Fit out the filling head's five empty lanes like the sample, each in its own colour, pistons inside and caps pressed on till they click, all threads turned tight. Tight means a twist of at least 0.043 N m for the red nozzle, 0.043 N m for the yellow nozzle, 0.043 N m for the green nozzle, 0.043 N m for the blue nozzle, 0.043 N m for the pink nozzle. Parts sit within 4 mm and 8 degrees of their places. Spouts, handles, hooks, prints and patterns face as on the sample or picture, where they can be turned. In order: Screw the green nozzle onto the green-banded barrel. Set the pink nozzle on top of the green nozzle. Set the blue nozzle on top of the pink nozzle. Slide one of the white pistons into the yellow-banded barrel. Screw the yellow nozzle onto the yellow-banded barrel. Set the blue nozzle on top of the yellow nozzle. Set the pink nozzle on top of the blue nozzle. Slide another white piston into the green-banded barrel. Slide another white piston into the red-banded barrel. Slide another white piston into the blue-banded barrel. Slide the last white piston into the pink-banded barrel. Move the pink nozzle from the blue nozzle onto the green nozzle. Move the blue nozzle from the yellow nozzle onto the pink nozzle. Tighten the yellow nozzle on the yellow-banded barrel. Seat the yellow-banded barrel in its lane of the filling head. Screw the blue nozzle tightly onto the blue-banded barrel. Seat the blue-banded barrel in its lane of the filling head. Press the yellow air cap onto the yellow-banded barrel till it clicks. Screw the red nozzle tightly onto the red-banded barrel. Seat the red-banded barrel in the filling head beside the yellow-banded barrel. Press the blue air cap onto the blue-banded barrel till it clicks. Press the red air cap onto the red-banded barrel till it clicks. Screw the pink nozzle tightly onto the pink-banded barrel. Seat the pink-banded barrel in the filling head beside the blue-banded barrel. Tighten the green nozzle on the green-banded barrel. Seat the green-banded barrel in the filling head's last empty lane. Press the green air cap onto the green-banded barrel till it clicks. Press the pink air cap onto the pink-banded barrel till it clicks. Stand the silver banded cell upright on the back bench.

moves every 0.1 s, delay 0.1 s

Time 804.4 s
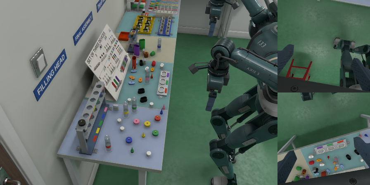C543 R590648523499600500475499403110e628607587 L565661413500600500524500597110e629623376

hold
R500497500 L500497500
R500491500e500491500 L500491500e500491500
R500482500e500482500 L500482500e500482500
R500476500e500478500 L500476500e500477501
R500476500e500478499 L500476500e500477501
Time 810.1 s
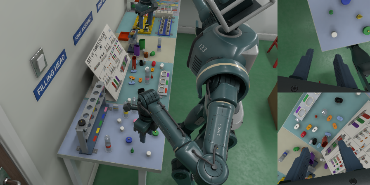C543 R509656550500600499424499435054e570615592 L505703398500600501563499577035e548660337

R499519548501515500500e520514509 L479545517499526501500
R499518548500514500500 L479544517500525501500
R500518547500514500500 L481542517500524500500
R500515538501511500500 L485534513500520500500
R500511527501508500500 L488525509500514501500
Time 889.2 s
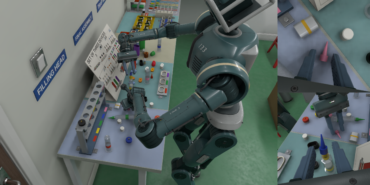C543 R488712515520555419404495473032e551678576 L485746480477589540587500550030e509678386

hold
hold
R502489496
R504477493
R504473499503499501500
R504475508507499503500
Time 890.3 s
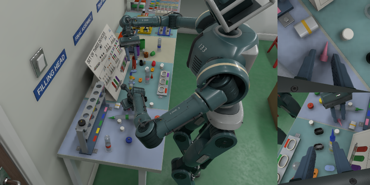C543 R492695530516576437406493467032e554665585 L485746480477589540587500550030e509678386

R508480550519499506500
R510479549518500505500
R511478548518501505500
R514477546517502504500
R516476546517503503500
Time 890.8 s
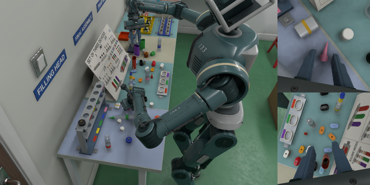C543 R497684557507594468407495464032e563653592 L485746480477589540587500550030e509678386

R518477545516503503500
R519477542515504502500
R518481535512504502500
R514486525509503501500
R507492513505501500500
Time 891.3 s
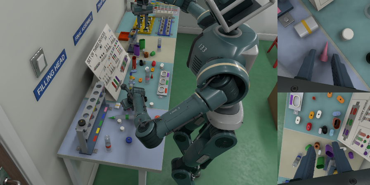C543 R508671582500600497405500470032e576645597 L485746480477589540587500550030e509678386

R502498504502500500500
hold
hold
R498486494499506499500e495490500 L500489499
R496472489498513499500e490478498 L500477496499501500500e499495497
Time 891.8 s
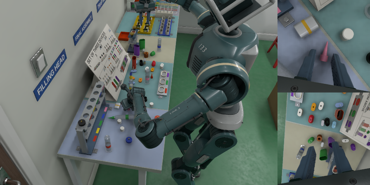C543 R509670584500600501404500470032e576645597 L485746480477589540587500550030e509678386

R496465487498516499500e490470497 L499475487497503501500e496484488
R497464486497516498500e490465495 L498477478496506501500
R495462484497517497500e491463493 L497477471495508501500
R493459477498522497500e487460489 L497474463493510501500
R491462468498525497500e485460486 L496472457493511501500
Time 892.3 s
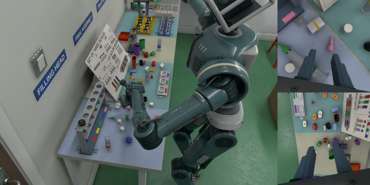C543 R507651577503600495400503499032e571628595 L484733471479591536590504543030e507669378

R488470459497526496500e484463483 L496471455492512501500
R486480454497525495500e483465480 L496471456492512501500
R485490451498524495500e480472479 L496471456492512500500
R484496449499523496500e478481480 L496470455493513500500
R484499449499522496500e477487480 L495471456493513500500
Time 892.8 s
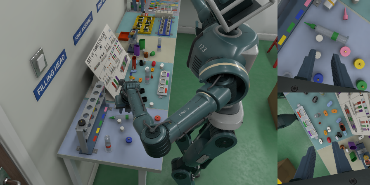C543 R500637554508599488411512544032e562609585 L481717447484595527597510521030e513654361

R485500449498522495500e476488478 L495471456493513500500
R485500449498522495500e476488475 L496471456493513500500
R484500448499522495500e476489473 L496470455493513499500
R484501449499522494500e476491471 L495471455493512499500
R485505450499523493497e477493470 L495471456493512499500
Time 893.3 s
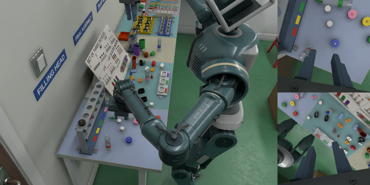C543 R491637526511598482439521576032e548602572 L479700422490598519599511495030e524644348

R485512452499525493500e478497471 L495470456493513499500
R487522457499526492500e481502477 L495470456494513498500
R490535466500526491500 L495470455494513498500
R494544476500525491500 L496471456494513498500
R497550485500524492500 L496470456494513498500
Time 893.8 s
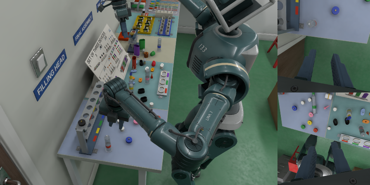C543 R483649500516595474489528595029e534603558 L475682395496600508594506467030e534638341

R498551492500522492500 L496472459494512498500
R499552494500521492500 L496477467495510498500
R499552493501521491500e490517498 L497485477496507498500
R498551493501520491500e489517495 L498493489498504499500
R498552493501520491500
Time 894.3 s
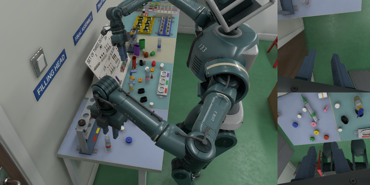C543 R482675496519593467529526592029e530611558 L474670378500600501587500451030e536636340

R499552493501520491500
R499552493502520490500
R498551493502520490500
R499552493502520490500
R499552493502520490500
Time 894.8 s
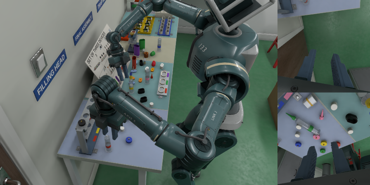C543 R481704491523589461565515574029e523625554 L473670377501600500587500450030e535636340

R498547493502518491500
R499539495502514492500e495531492
R499526497501510495500e499524496
R500513498
R500503499500501500500
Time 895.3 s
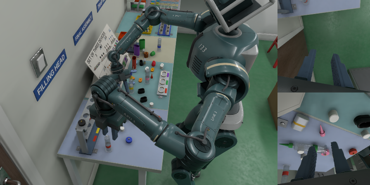C543 R480727489525587457586501551029e520641549 L473670377501600500587499450030e535636340

hold
hold
hold
R504510492500501500500
R508521484
R510525483500501499500
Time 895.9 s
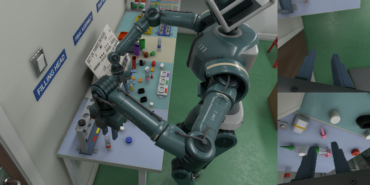C543 R480729487524587456587501550029e519643548 L473670377501600500587500450030e535636340

R507522486
R506519490501501500500
R505517493
R503515495
R502514496500500500481
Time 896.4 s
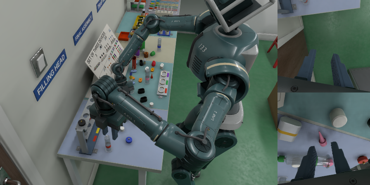C543 R484741480525587457587499549029e518650543 L473670377501600500587500450030e535636340

R502509497
hold
hold
hold
R499500500500500500496
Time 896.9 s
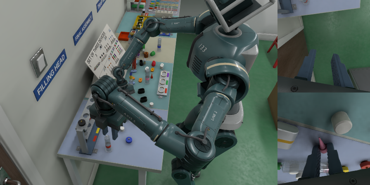C543 R485745479525587457587499549014e518653541 L473670377501600500587500450030e535636340

R499500500500500500505
hold
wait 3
R498488504 L502509512500491500510
R496476507499499501500 L504518524500482501500
R495471509497493506500 L506525534500476501500
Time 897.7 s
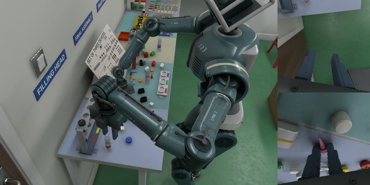C543 R485743479525587457587499549014e518652542 L474671379501600500589500455033e535636341

R497470508496486512500 L507528539500473500500
R497465509494477520500 L507530542501471500500e486502509
R496459510493469527500 L507530542501469500500
R496456511494465530500 L507529541501469500500
R496454511495462531500 L508531542500469500500
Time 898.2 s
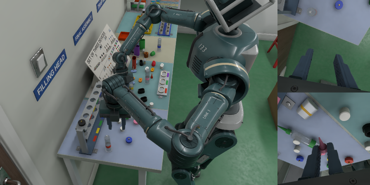C543 R483724484513589456562528573014e522638554 L478687400500600500600500505040e528639345

R496455511498462531500 L507530541500470500500
R496454511500462532500 L507530541501470500500
R496453511502461532500 L507530541501470500500
R496454511504462532500e520480519 L507530541501470501500
R495458513507462532500 L506530541500469501500
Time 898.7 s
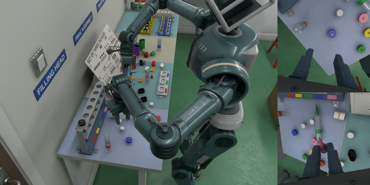C543 R481698491490589456475541588014e532625569 L482704423500600500581500558040e516645356

R496464515509462531500 L506529541500469500500e478513531
R496478520511463531500 L507530542501470500500
R495494524513465531500 L507529542501470501500
R495508526514467528500 L507530541501470500500
R496517526513472524500 L506529540501471500500
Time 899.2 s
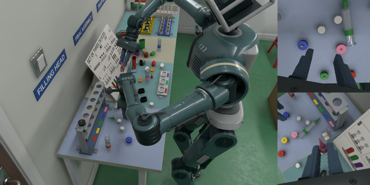C543 R478683500467585458413490548014e544621579 L486721446500600500537500593040e504654374

R497518521510479518500e513509512 L505524534500475500500
R499512514507486512500 L504517525500482500500
R500506506504493506500 L502509512501490501500
R500502501 L500503503
hold
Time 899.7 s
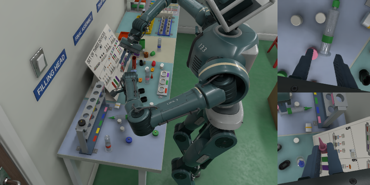C543 R477690510457580459410458511014e550625585 L489732462500600500498500600040e501663389

hold
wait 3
L500499499
hold
hold
hold
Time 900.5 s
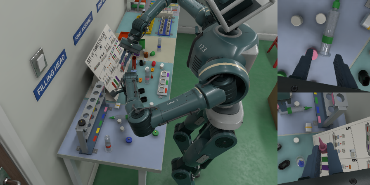C543 R477690510457581459410458511014e550625585 L489732462499600500498500600040e501663388

R509510501501502498500
R519520503502504496500
R524524504502505494500
R524525504502506494500
R516520503502504496500
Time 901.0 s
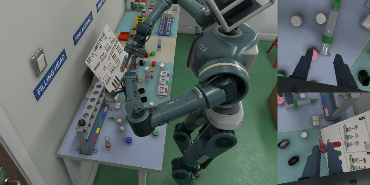C543 R485699511460584464408463516014e551627586 L489732462499600500498500600040e501663388

R508514503
R503511504
R500509505
R499506503
R499502501500500500518
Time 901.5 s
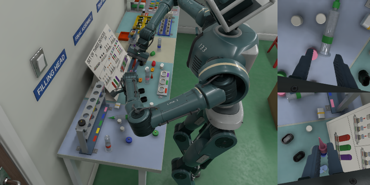C543 R488706513461586466408466517014e552630587 L489732462499600500498500600040e501663388

hold
hold
hold
hold
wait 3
L492508501
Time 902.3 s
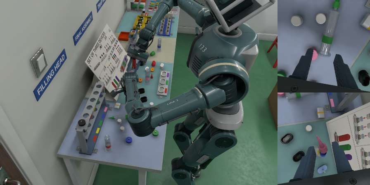C543 R488706513461586466408465517032e552630587 L489732462499600500498500600040e501663388

L484516503500500499500
L484518503
L488517503
L494515501
L498515501e500503504
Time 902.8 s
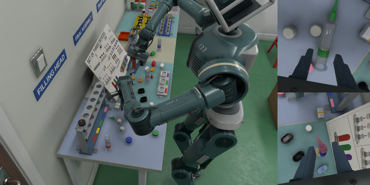C543 R488706513461586466408465517032e552630587 L483739463500600500498500600040e501666392

L499515500
L499513500500500500475
L500509500
hold
hold
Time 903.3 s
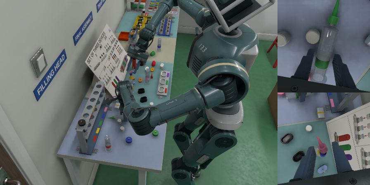C543 R488706513461586466408465517032e552630587 L482746463501600500498500600032e502669394

hold
hold
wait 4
R502492492 L500489499
R505483484e494489494 L501477499500501501500
R506477481498501500500e496487495 L502469501500507501500
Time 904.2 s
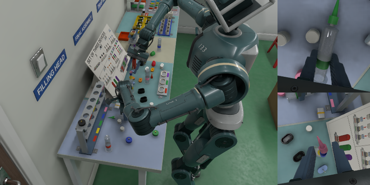C543 R489705512461586466408466517032e552630587 L482745463500600500498500600025e502668393

R505474482494501499500e502490500 L504467502500514502500
R503465487485502498500 L506461504500522503500
R502455492476503497500 L507457505500529504500
R502449495471503495500 L508454505500533505500
R501447495469502494500 L508454506500534505500
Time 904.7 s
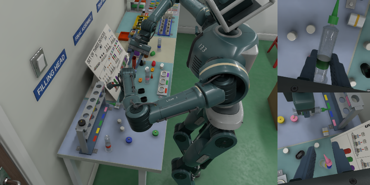C543 R491687504462577449408473527032e557627589 L485724464495600502530500595025e499658390

R501446494469501493500 L508454506499534506500e496471499
R503447495470500492500 L508454505498534506500
R511453496469498491500 L508454505497533506500
R517465497469496490512 L508454505497533506500
R517493498470495488500 L508453506496534507500
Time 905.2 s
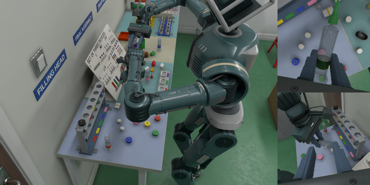C543 R493658501470542414407504535032e569636595 L489698468486599506581508558025e498643389

R513521499472494488500 L508455506495533507500
R508529499477495490500 L508456506495532507500e501473505
R504524499484496493500 L507459506495530507500e502473504
R503513498491497497500 L506467504496523506500
R501504499 L504478502497516504500
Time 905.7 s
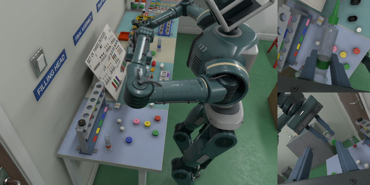C543 R499664501482503402408534518044e572651595 L493673471478597510597522499025e498628391

L502489502499508502500
L500497501
L499500500500500500500
hold
R500500498500500500496
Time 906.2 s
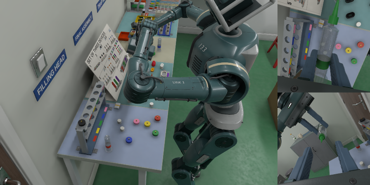C543 R499665501483500401408535516044e571653595 L494667472475596512595526484025e498625392

R500499489501500500500
R499497479e488498497
R498497478501501500500
R498498482
R498499485
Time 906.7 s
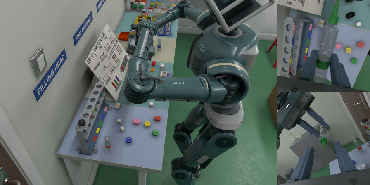C543 R499664494483501402408535517040e567652594 L494667472476596512595526484025e498625392

R498500486
R498500486
R498500485
R498500486
R497500486
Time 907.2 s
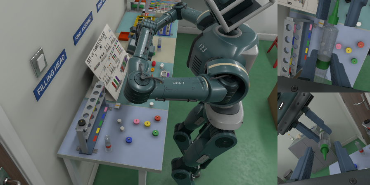C543 R497664485482502402408535517040e560654591 L494667472476596512595526484025e498625392

R497500486
R497501486
R498501486
R498500487500500500475
R499500492
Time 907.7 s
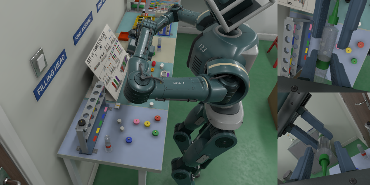C543 R496664478482502402408535517040e555656588 L494667472476596512595526484025e498625392

hold
hold
hold
hold
hold
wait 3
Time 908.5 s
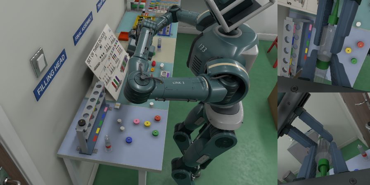C543 R496664476482502402408535517025e554656587 L494667472476596512595526484025e498625392

L500500500500500500525
hold
hold
hold
hold
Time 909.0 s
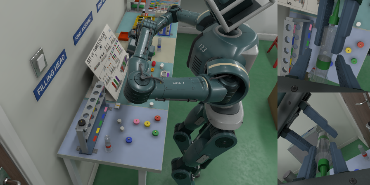C543 R496664476483502402408535517025e554656587 L494667472476596512595526484050e498625392

hold
L502494499
L505482498
L501474494499501500500
L493474489499502499500
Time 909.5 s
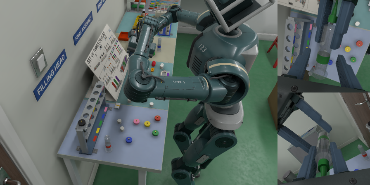C543 R496664476482502402408535517025e554656587 L495662471476596512595526483050e499623392

R501499508503500497500 L480479484498504498500
R502498521508500492500 L466486479497506498500
R503498534513501488500 L461497477497509497487
R504497544517502485500e525451515 L462512478496510497500e502510487
R505496549519503483500e528453512 L471527483495510497500e500514491
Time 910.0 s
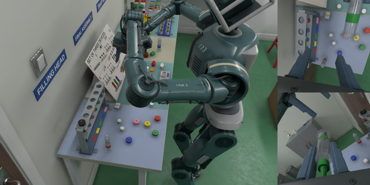C543 R497663487482518403414545524025e559646591 L480655461481598510593521471043e501623385

R506496552520504482500 L485540490496510497500e498520494
R505497553520506482500 L494549496497509497500e498523495
R505497553520507483500 L498552499497508497500
R505496552521508484500 L499551500497508497500
R505495553521509484500 L500551500498508498500
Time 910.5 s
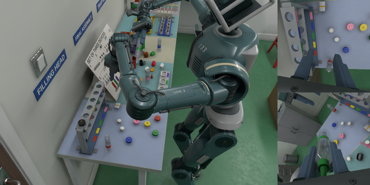C543 R501661515485556419435557551025e574628596 L474680457489599505588513454037e500633382

R505495554521509485500 L500550499498508498500
R506495555521510486500e509487499 L500551499498508497500
R506495554521511487500e506486498 L499550500498508497500
R505494554521512488500e502487497 L500551500498508497500
R505494555521513489500e502489497 L500550500498508497500
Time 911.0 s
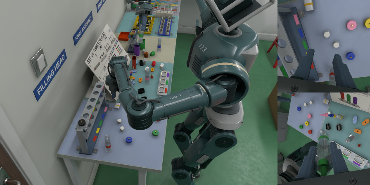C543 R504658545491585449463545581025e580622596 L474708456494600502580506440037e500647383

R506493556522513490500e501489497 L499550500499508497500
R506492556522513491500e500489497 L499545500499507497500
R506492554522514493500e499490497 L500536500499505498500
R505492549520513494500e500492497 L500523499499504499500
R504493540517510496500e498493497 L500509500
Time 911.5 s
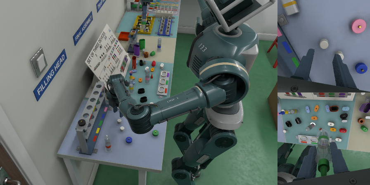C543 R508654575497599487493513599025e582616594 L474732456500600500572500430037e500658387

R502496526511506497500e499495498 L500501500
R501498511505502499500
hold
hold
hold
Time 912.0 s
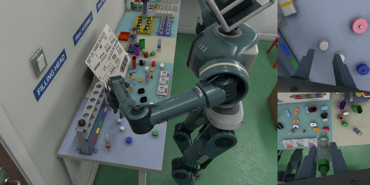C543 R509652584500600500501500600025e582614594 L474733456500600500571500429037e500659388

hold
R499501499
hold
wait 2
L500510501
L500520501
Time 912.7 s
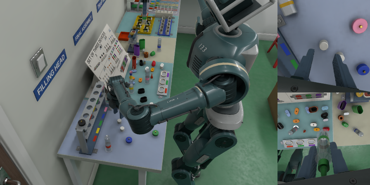C543 R509653584500600500501500600025e581614594 L474733456500600500571500430037e500659388

L500522501500500499500
L500519500
L500517501
L500514500501500500476e500504503
L500508500
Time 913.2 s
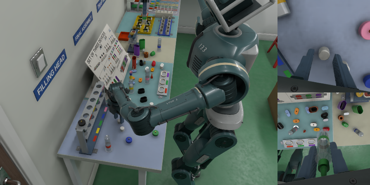C543 R509653584500600500501500600025e581614594 L474744456501600500571499429037e501664390

hold
hold
hold
hold
L500500500500500500491
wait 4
R498503486493502501500 L501487501501499500500
R497507470485503502500 L503472501504499500500
